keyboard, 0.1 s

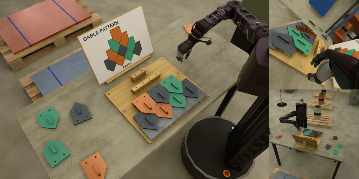R 264 948 898, -2 100 0, -86 -1 -51, 25, tips 12 21 104, 20 58 105, 5 58 105, -9 34 55, -18 33 50. Base. Camera 1055, -2 81 58, 100 2 0

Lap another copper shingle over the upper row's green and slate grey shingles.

> d11 w25 e1
